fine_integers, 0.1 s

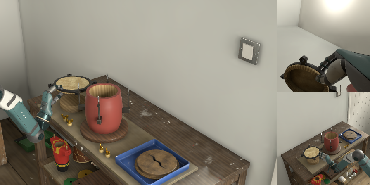R 638 218 141, 94 33 12, -11 -4 99, 15, tips 14 25 125, 24 54 126, 7 54 126. Base. Camera -134 -1314 1029, 56 68 -47, 78 -62 2
63801,21793,14094,9573,13489,15174,1459,1421,2463,12463,2377,5428,12578,715,5416,12626,0,0,0

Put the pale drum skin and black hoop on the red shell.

63796,21785,14128,9514,13479,15205,0,1683,4702,11826,2143,4417,12174,529,4219,11929,-18,0,-1
